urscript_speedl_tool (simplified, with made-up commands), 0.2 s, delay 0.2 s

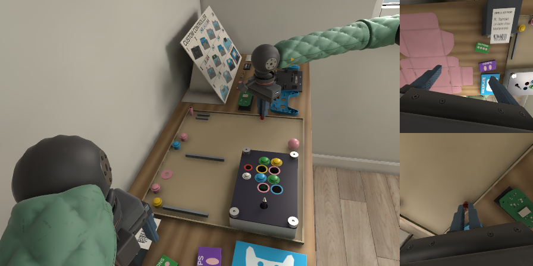R 160 609 801, 0 100 0, -62 0 79, 11. L -158 404 177, 0 100 0, 53 0 85, 110. Base. Camera 1447, -7 65 76, 99 11 0

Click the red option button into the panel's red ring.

right: speedl(in_tool([0.053, -0.037, -0.060, 0.00, 0.00, 0.00]), a=5)
right: rq_move(254)
left: speedl(in_tool([0.000, 0.000, 0.000, 0.00, 0.00, 0.00]), a=5)
left: rq_move(0)
set_base([0.000, 0.000, 0.00])
